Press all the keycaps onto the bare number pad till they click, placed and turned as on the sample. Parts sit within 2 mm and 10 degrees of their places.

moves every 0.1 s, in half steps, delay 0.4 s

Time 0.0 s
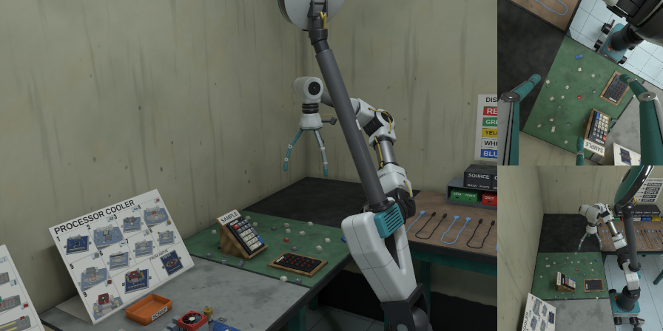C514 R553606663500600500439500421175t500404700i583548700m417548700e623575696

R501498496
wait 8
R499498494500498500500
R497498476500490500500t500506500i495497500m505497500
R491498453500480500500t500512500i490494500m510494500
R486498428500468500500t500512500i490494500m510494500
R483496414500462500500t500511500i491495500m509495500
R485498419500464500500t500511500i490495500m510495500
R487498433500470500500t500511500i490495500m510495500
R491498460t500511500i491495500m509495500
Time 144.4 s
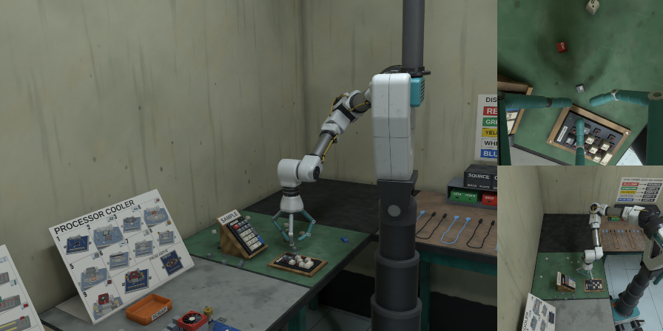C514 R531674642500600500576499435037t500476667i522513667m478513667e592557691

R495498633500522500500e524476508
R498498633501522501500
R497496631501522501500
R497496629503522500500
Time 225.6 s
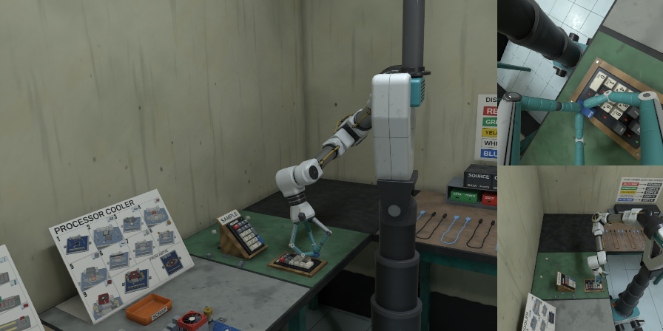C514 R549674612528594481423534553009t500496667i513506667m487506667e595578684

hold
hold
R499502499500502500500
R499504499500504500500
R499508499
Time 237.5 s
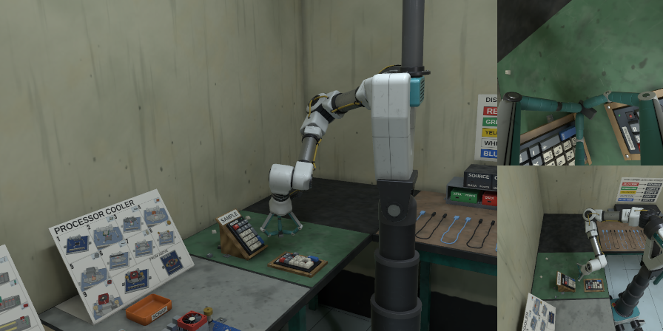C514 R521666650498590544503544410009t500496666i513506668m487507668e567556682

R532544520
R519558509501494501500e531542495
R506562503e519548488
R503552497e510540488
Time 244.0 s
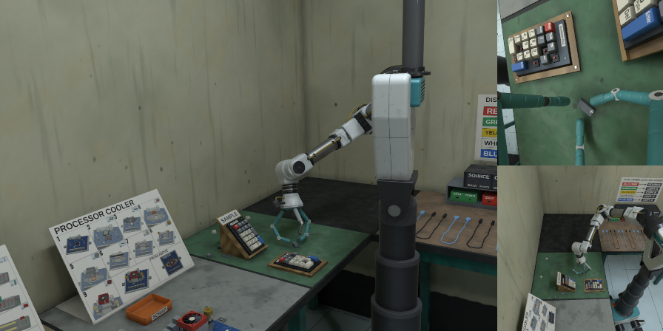C514 R535679650505594468480533592040t500474667i522513667m477513668e611569690

hold
hold
R502502496t500503500i498499500m503498500
R502508496t500505500i496497500m505497500
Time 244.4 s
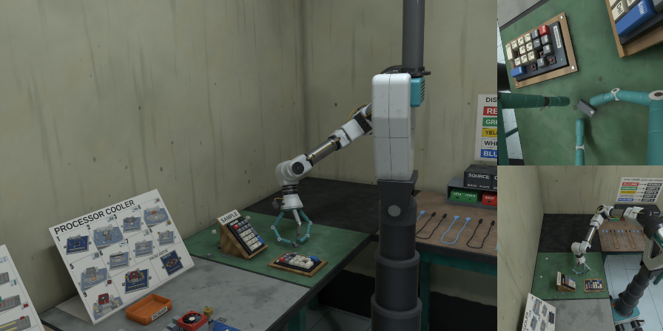C514 R535680650506594466485535593040t500474667i522513667m477513668e611569690

R502510496t500505500
Rt500505500i496498500m505497500
R500502497t500505500i496498500m505497500
Rt500505500i496498500e499494501
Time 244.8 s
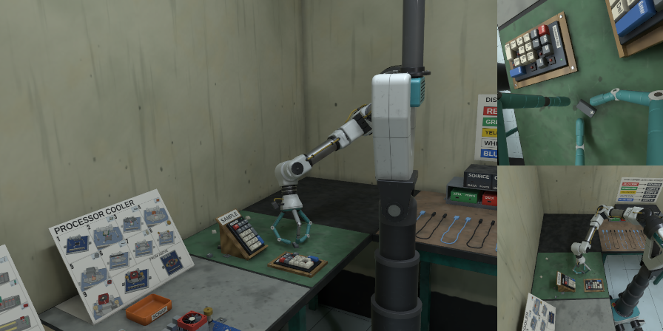C514 R535680650506594466485534593037t500476667i522513667m478512668e611569690

Rt500505500i496498500m505497500
Rt500505500i496498500m505497500
Rt500505500i496498500
Rt500505500i500501500m500500499
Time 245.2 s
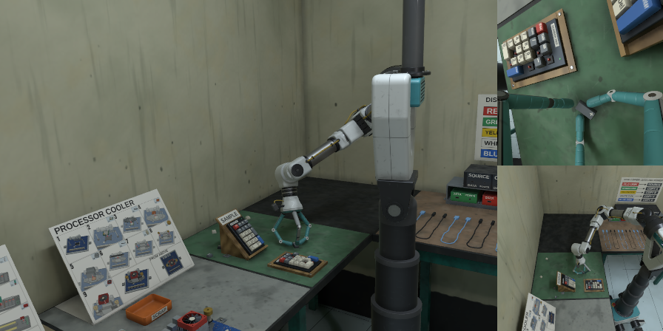C514 R535682649506594466485534593022t500483667i516509667m485508668e610570690

Rt500505500i500501500m500501499
Rt500505500
Rt500505500
Rt500501500i499500500
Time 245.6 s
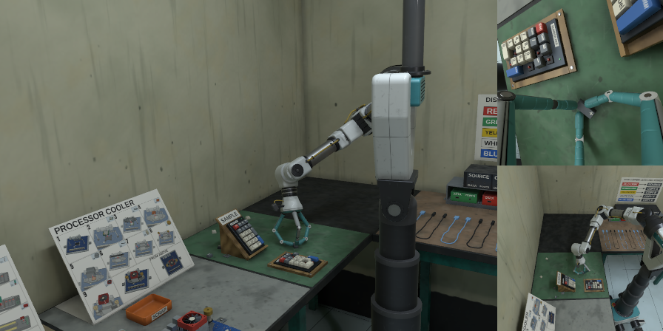C514 R535682650506594466485534593014t500489667i514507668m487506668e610570690

Rt500500499i498499499m502499499
hold
R500496497t500501499i497498499m503499499
R500484497t500501500
R502470496500498500500
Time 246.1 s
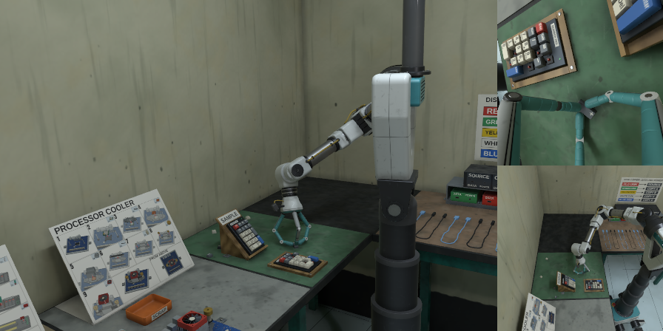C514 R535682650506594466485534593011t500495667i514508668m487507667e610570690

R502454493501496501500
R503444486501492501500
R505448476501484501500
R506460462501476501500
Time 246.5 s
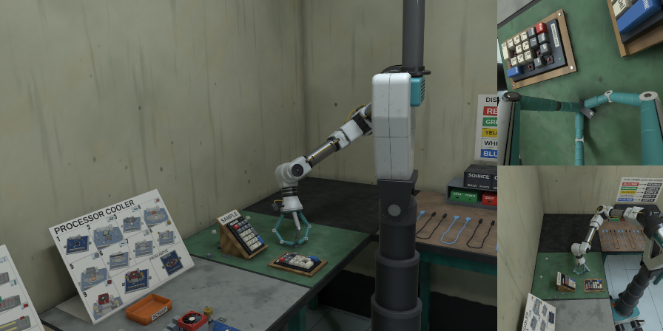C514 R535681649506594466485534593010t500495666i514507668m488506667e610569690

R505476452503470500500
R506486448503468500500
R508494447503466500500
R509496448501466499500
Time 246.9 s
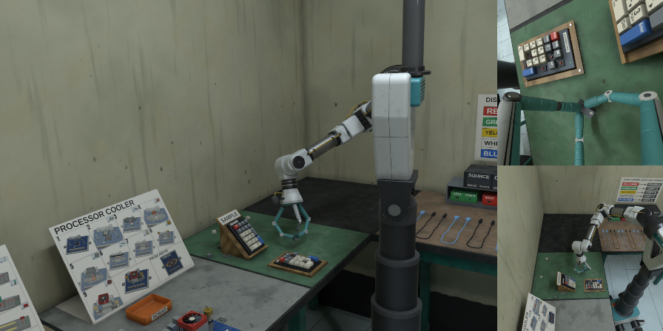C514 R535673648507594467480533592010t500496667i514507668m488506667e612566691

R508498447500466500500
R506496448500466500500
R508498447500466500500e465510492
R508498449501466499500
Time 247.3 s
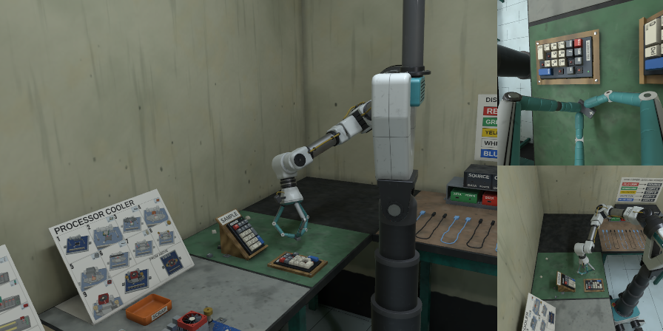C514 R537670640512595471463532587010t500496667i514507668m488506667e608568690

R508498449500468497500
R508500449499468499500
R508504449499468499500
R506508451499468499500
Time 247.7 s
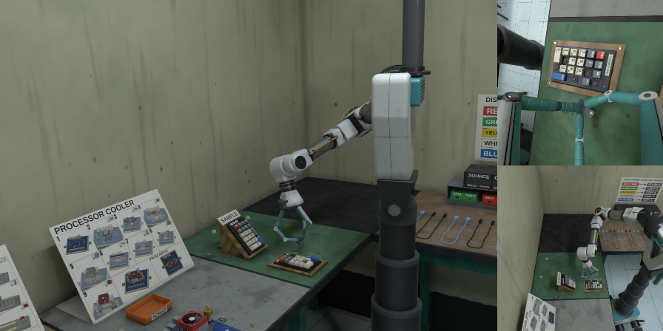C514 R538670630519595474443532576010t500496667i514507668m488506667e600571688

R506518459499474499500
R504524472499482499500
R505520485
R502510493
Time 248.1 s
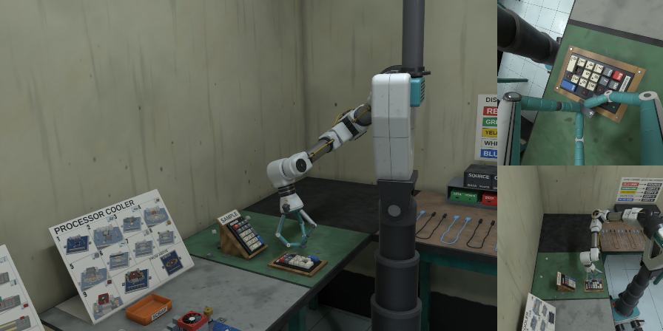C514 R540671622525594478430533563009t500496667i514507668m488506667e593574685

hold
hold
hold
hold
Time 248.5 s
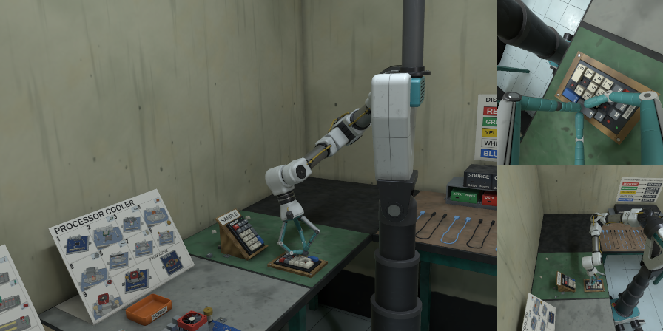C514 R541674617528594480424534555009t500496667i514507668m488506667e590577683

R501500499500498500500
R503504500
R503506500
R501508499
R500506497
R500504497
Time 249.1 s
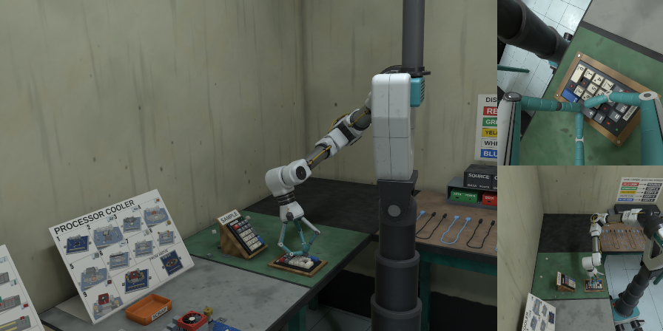C514 R541675617528594480424534555009t500496667i514507668m488506667e590577683

hold
hold
hold
Rt500499500
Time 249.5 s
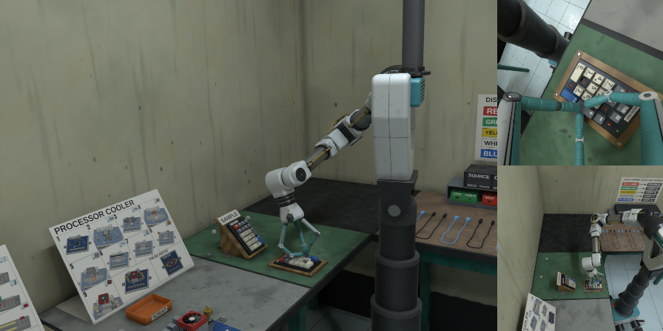C514 R541676617528594480423534554009t500496667i514507668m488506667e590578683

Rt500494501i499501500m500501500
Rt500489501i501502500m498503500
Rt500488501i502503500m497503500
hold
Rt500497500i503503501
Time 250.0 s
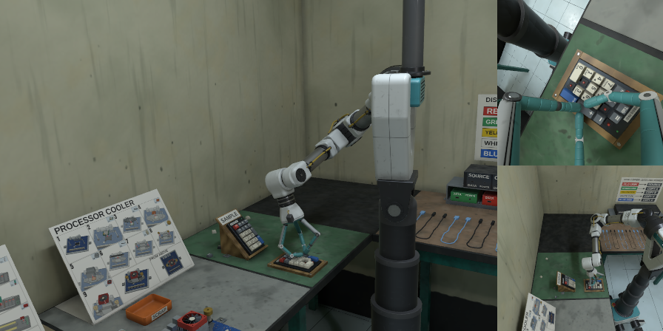C514 R541676617528594480423534554009t500495667i514506667m487506668e590578683

hold
Ri502503502
Ri502503502
R500496497
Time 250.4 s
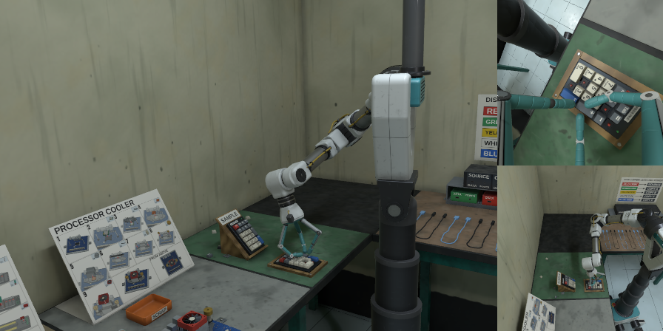C514 R541676618528594480423534554022t500482668i515508666m484509668e590578683

R500494500507498507500
R500494500516498523500
R501496499526500536500
R502498496531500545500i499499500
R499498496527500538500i499498499
R499498496516500523500
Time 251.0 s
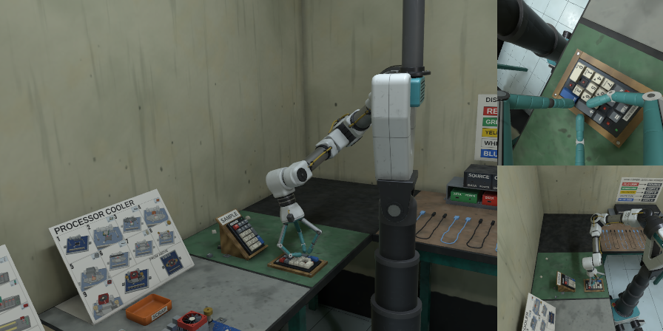C514 R540676618526595483422531555024t500482668i516510668m484509668e591578683

hold
hold
hold
hold
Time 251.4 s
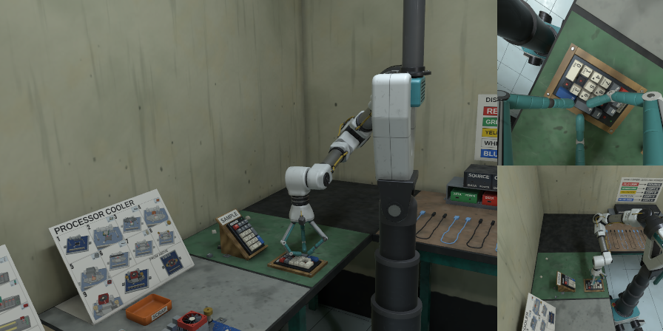C514 R539676619503600499418503557024t500482668i516509668m484509668e597580683

R496498498t500505500i496498500m505497500
R493498501
R493500501t500505500i496498500
Rt500505500i496498500m505497500
R500500497t500505500i496498500
R500502497t500505500i496498500m505497500
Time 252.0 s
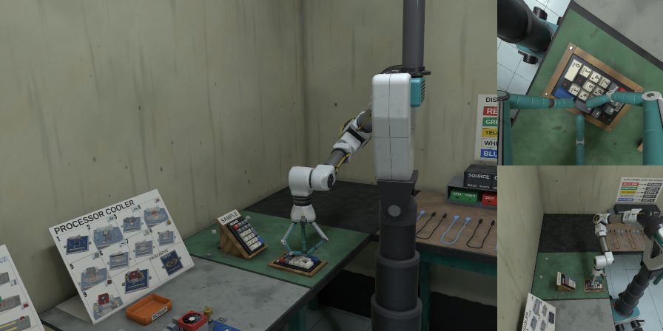C514 R538676619500600500418500557021t500483668i515509667m485508668e598581683

R500506497t500505500i496497500m505497500
R500510497t500505500i496497500m505497500
R503512497t500504500i496497500e501498501
R501516499t500500501i499499500m501499499
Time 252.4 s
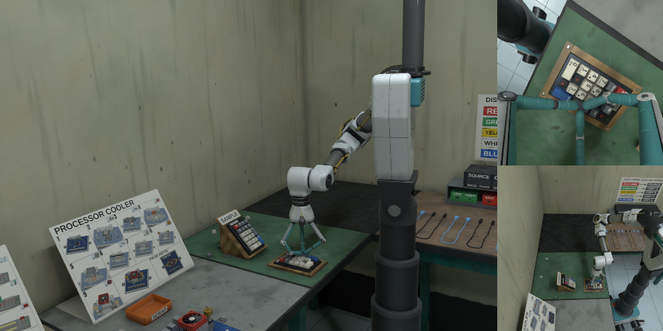C514 R537677620500600500418500558007t500491668i510506667m492505668e598581683

R501516499t500502499i497498498m504497498
Rt500505497i494496496m507495496
R501508499t500506497i492495495m509495495
R501500499
